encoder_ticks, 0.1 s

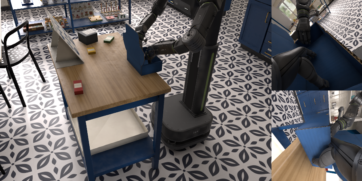R joints -7 40 -34 110 53 -26 -77, 391 -117 805, 62 7 -78, 3 99 11, 10, tips 11 29 104, 17 52 104, 4 52 105, -11 53 102, -23 53 92. L joints 55 37 -103 101 59 -27 -11, 375 35 793, 3 -2 -100, -15 99 -2, 81, tips 14 7 103, 18 -89 104, 4 -91 105, -11 -90 102, -24 -88 86. Torso joints 801. Base. Camera 1031 1338 1651, -33 -74 -59, -91 41 0
1965,2505,1665,3298,2647,1747,1172,10,11,29,104,17,52,104,4,52,105,-11,53,102,-23,53,92,2676,2472,881,3192,2724,1739,1922,81,14,7,103,18,-89,104,4,-91,105,-11,-90,102,-24,-88,86,801,0,0,2048

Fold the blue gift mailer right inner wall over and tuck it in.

2001,2540,1603,3267,2753,1819,1077,18,13,24,105,18,54,105,4,54,105,-11,55,102,-23,56,92,2671,2468,878,3180,2731,1749,1914,81,17,6,104,18,-89,104,4,-88,106,-11,-90,102,-24,-88,86,799,0,0,2048
